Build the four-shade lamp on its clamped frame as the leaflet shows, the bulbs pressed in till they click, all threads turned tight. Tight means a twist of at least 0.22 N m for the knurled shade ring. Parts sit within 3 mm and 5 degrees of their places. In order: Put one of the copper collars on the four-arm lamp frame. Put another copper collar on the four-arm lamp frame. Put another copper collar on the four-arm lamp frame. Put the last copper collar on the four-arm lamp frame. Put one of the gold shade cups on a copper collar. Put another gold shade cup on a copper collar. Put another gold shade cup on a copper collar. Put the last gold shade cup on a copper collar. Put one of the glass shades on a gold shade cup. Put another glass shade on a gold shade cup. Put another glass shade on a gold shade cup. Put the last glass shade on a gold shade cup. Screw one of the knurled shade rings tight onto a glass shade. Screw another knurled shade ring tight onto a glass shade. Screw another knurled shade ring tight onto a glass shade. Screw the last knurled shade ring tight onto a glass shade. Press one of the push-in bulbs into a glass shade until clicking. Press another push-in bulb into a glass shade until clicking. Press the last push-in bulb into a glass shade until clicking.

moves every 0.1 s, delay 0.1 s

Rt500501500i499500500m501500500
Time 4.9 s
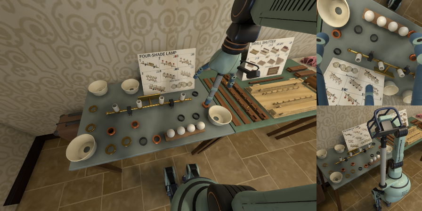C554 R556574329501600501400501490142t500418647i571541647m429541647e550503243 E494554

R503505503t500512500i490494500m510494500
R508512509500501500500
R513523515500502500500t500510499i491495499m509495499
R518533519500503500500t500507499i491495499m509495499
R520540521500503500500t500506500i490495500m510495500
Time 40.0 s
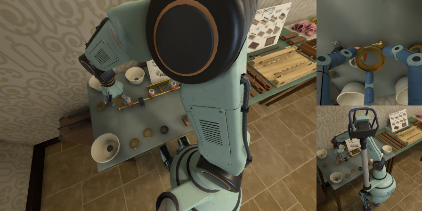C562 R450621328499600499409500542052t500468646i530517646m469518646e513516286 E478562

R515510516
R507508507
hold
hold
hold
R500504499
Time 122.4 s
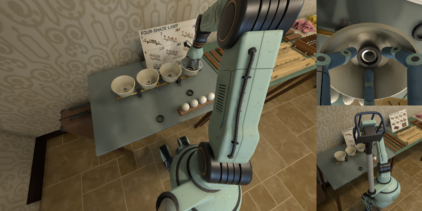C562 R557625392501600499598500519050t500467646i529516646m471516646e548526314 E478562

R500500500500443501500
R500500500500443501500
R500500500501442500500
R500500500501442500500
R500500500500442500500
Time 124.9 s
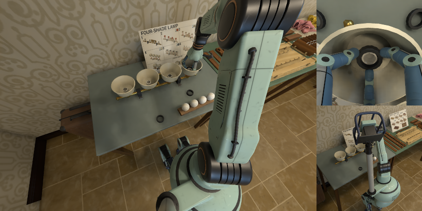C562 R557627392500600501419500441042t500471647i526515647m475515647e549526315 E478562

R500500500500546500500t500520491i475486487m524486487
R500500500500556500500t500519492m523486488
R499500500500558500500
R499500500500558500500
R499500500499557500500
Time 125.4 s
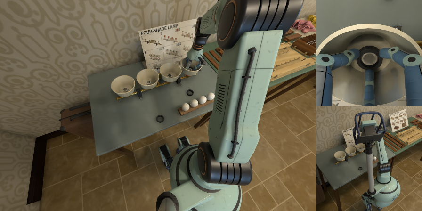C562 R557627392500600501404500527040t500472647i525514646m476514646e548526315 E478562

R500500500499558500500
R500500500500558500500
R500500500500558499500
R500500501500558500500
R500500501500558500500
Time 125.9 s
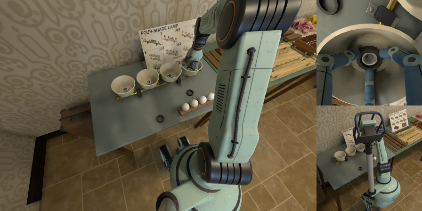C562 R557627392501600500481500598040t500472647i525514646m475514646e548526315 E478562

R500500500500558500500
R500500500500557499500
R500500501500558499500
R500500501500558500500
R500500500500557500500
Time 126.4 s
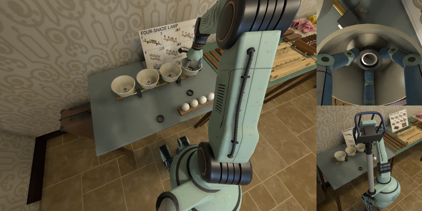C562 R557627392500600500579500561040t500472647i524514646m475514646e548526315 E478562

R500500500499557499500i477487489
R500500500499557499500
R500500500500558499500
R500500500500557499500
R500500500499546500500
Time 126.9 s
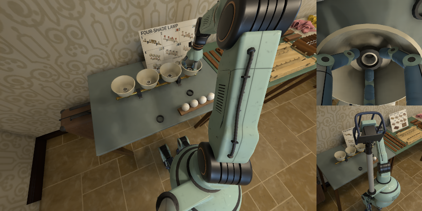C562 R557627392499600500591500458040t500472647i525514646m476515646e549526315 E478562

R500500500499535500500
R501500500500519499500i473491488m519483489
R501500501500508499500i471493488m517481490
hold
Ri470494488m516480490
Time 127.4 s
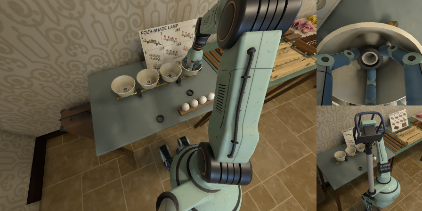C562 R557627392499600500565501424040t500472647i528511647m479517646e549526315 E478562

R501499501t500515494i479492492m514488493
R501495501t500505498i492498498m504495498
R502487502500499500500t500499500i501500500m499501500
R505471505500489500500t500497500i502502500m497501500
R508460506500476500500t500493500i506504500m494504500
R510466510500464500500t500486500i511509500m486506500
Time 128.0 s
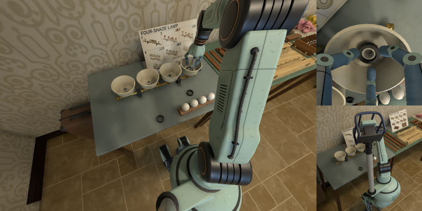C562 R558619393499600500574501432044t500470647i529512647m477518646e549525314 E478562

R513477513500455500500t500488500i508508500m487504500
R514488514500452500500i505506500
R514494513500451500500m496500500
R513498513500451500500i500502500
R513500514500451500500
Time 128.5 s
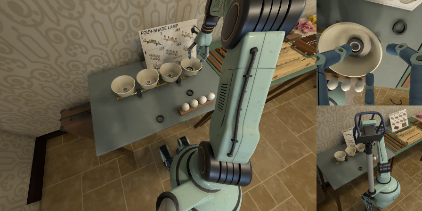C562 R566609400500600499599500512069t500457647i537520647m464522646e552527316 E478562

R514501514500450500500m499500500
R514500513500450501500
R514501513500450501500
R513503513501452500500
R513508514501451500500
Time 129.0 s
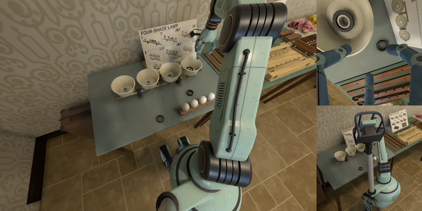C562 R573609407500600499548501588069t500457647i537521647m463522646e556535323 E478562

R514515513500450500500
R514528513500450500500
R513539514501450501500
R513545513501452501500
R513546512501454500500
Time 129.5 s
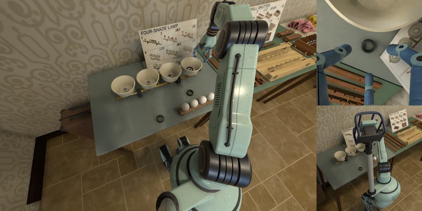C562 R581624414500600500457500590069t500457647i537521647m463522646e561546330 E478562

R510538510501464500500
R507528506501475500500
R504515503501487500500
hold
hold
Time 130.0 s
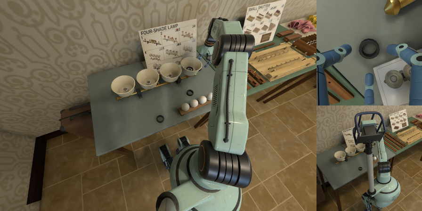C562 R585639418500600500419500559069t500457647i537521647m463522646e564558336 E478562

hold
R499510500t500505500i495497500m504497500
R499520500499500500500
R500521500t500505500m504497500
R500518500t500505500i495497500m504498500
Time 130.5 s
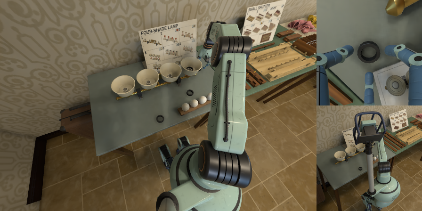C562 R585645418500600500419500559061t500461647i533519647m466519646e564560336 E478562

R500512500t500505500i495497500m504498500
R500507500t500505500i495497500m504498500
R500503500t500505500i495497500m504498500
Rt500505500i495497500m504498500
Rt500505500i495497500m504498500
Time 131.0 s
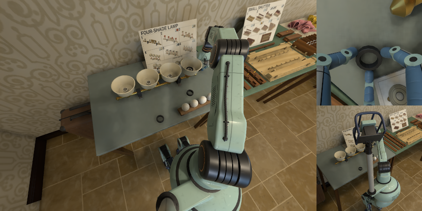C562 R585649418500600500419500559047t500469647i526515647m471516646e564563338 E478562

R500500500t500505500i495497500m504498500
Rt500503499i496498498m503498499
Rt500508497i489494495m509494496
R500499500t500513494i483490491m516491493
R500491500t500515494i481489491m518490492
R499481500i482489492
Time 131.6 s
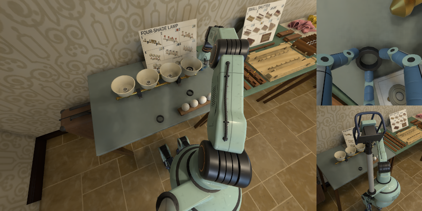C562 R585649418500600500419500559041t500472646i523514646m474515646e564562337 E478562

R498468499500498500500
R497457498500496500500
R495451497500495500500
R492449495500492500500
R486451491500486500500
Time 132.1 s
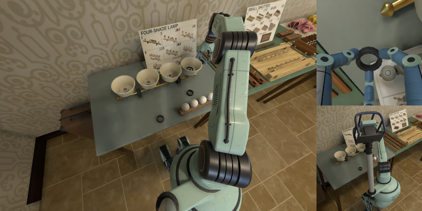C562 R583630417500600500416500555041t500472646i523514646m474515646e563554334 E478562

R480456487499480500500
R472465482499472500500
R464477477500464500500
R459489473500459500500
R457496472499458501500
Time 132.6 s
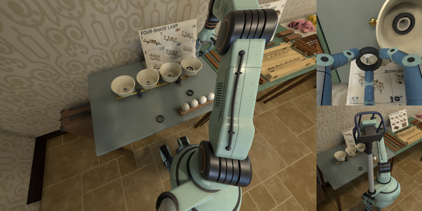C562 R570609409501600501401501512041t500472646i523514646m474515646e555536324 E478562

R457499472499457501500
R457500472500456500500
R457499472500457500500
R456499471500456501500
R457502471499456501500
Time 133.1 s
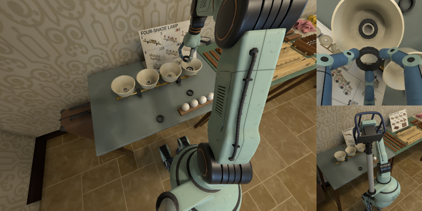C562 R546608394501600501424501435041t500472646i523514646m474515646e544522310 E478562

R460506473499458500500
R464518477500463501500
R471529481500471501500
R482530487500481500500
R490524493500489500500
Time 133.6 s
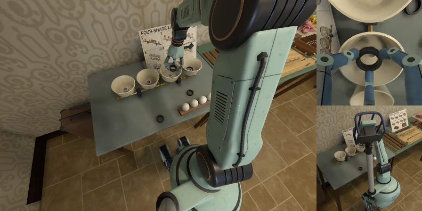C562 R525616381500600501488501401041t500472646i523514646m474515646e537517303 E478562

R495514497
hold
R500500500500500501500
hold
hold
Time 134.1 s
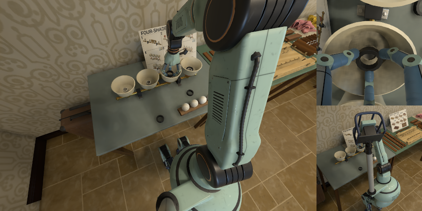C562 R522623379500600501498501400041t500472646i523514646m474515646e536518304 E478562

R501504500
R501508500
R501508500
R501507500500504500500i483488492
R500504500499523500500
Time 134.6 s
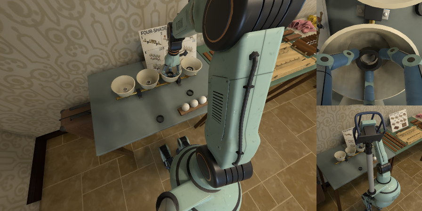C562 R522625379500600501498501400041t500472646i523514646m474515646e536519305 E478562

R500502500499544499500
R500502500499554499500
R500501499500555500500
R500502499500556500500
R499502500499555500500
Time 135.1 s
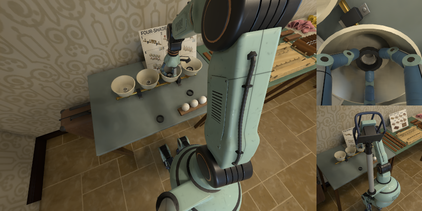C562 R522626378500600500429500430041t500472646i524513646m475516646e536519305 E478562

R499501500499554500500
R499502500500554499500
R499502500500554499500
R499502500500555500500i481490492
R499502501500555500500
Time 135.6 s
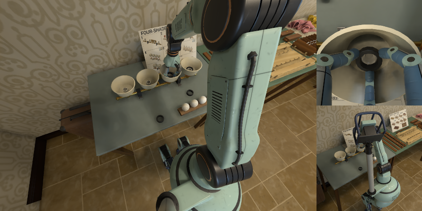C562 R522626378500600500403500526040t500472646i524513646m475516646e536519305 E478562

R499502501500554500500
R499502501500555500500
R499502501500555500500
R499502502500555500500
R500502502500555500500
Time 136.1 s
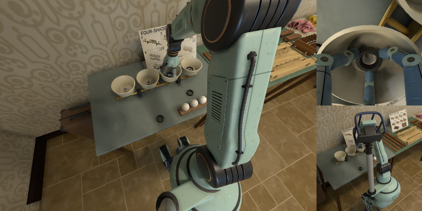C562 R521627379500600500474500597040t500472646i524513646m475515646e535520305 E478562

R500502502500555499500
R500502502500554499500
R500502502500555500500
R500502501500555500500
R501502501500556500500
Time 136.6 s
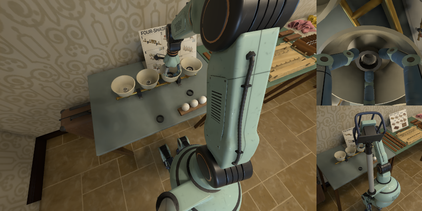C562 R521627379500600500570500571040t500472646i523513646m474515646e535520306 E478562

R501502501500554499500
R501502501500555499500
R501502501500555500500
R501502501500555500500
R501502501499556499500
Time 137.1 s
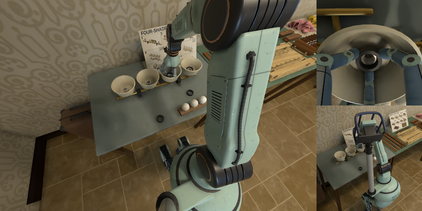C562 R522627379500600500597500475040t500472646i523513646m474515646e536520306 E478562

R501502500499555499500
R501502500500552500500
R501502500500532500500
hold
hold
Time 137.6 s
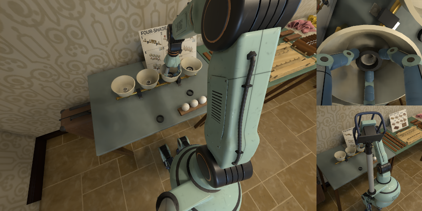C562 R522627379500600500540500408040t500472646i523514646m474515646e536520306 E478562

hold
R499500500t500507498i491495497m509494497
R499497500499498500500t500501500i499500500m501500500
R499494500499488500500t500498500i502501500m498501500
R499491500500476500500t500497500i502501500m497502500
R499492500500461500500
